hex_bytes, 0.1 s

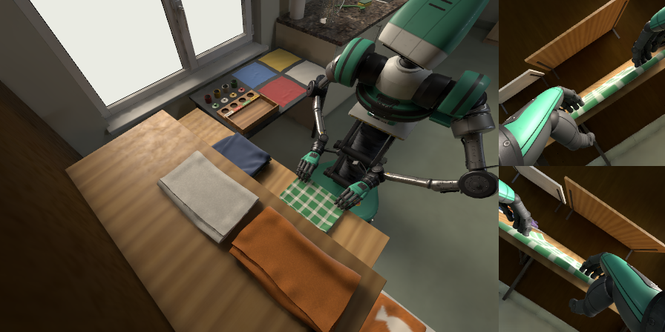R 228 955 594, -35 70 -63, -41 -72 -57, 57, tips 15 11 124, 21 83 125, 4 83 125, -13 83 122, -28 85 109. L 361 958 463, -61 70 -38, 55 72 43, 57, tips 15 -11 124, 21 -83 125, 4 -83 125, -13 -84 121, -28 -86 109. Base. Camera 949, -5 81 58, 100 6 0

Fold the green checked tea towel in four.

7FE7FD8137577F27E96688008008008008008008008008008008008008008008008008068178A67F182266C800800800800800800800800800800800800800800800800800800
